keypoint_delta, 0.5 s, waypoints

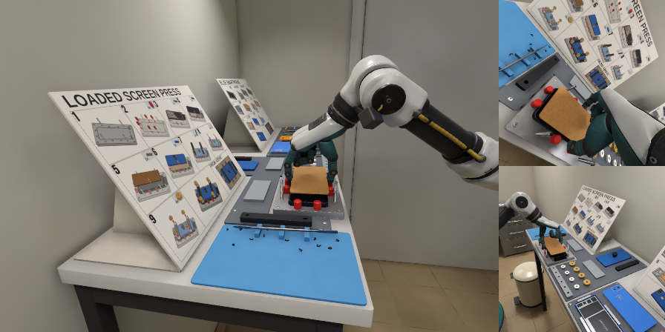R 118 198 524, 5 97 26, -97 -1 22, 47, tips 15 4 124, 15 88 125, 6 45 65, -10 41 58, -21 41 53. Base. Camera 240, -2 31 95, 100 6 0

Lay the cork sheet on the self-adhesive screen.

R497507499486500506515500499t500508500i500493500m500500500r501500500l501500500
